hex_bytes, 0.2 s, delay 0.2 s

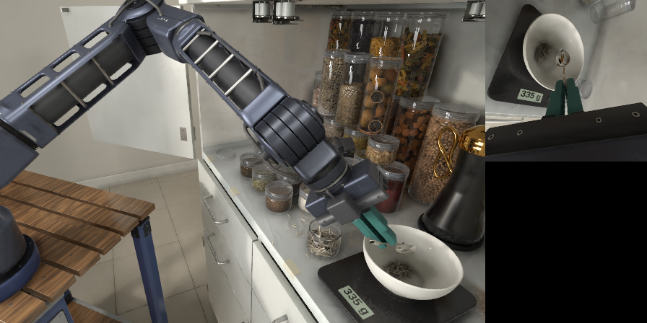R 220 316 351, 68 70 -20, 64 -71 -30, 6. Camera 453, 0 46 89, 100 0 0

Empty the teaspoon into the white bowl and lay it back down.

86B7127598698CB970FFF
